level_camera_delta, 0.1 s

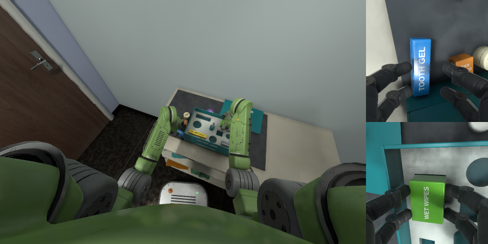R 278 671 399, 8 97 25, -36 26 -90, 41, tips 18 -28 147, 18 29 146, -18 29 146, -18 -29 146. L -37 703 383, 13 96 24, 46 -27 85, 39, tips 19 27 147, 18 -28 147, -18 -27 147, -18 27 146. Base. Camera 785, 0 85 52, 100 0 0

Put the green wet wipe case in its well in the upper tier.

R500506500500500500485t500511497i500484495m500485496r500515496 L500500500500500500499t500500500i500500500m500500500r500500500 B500500500
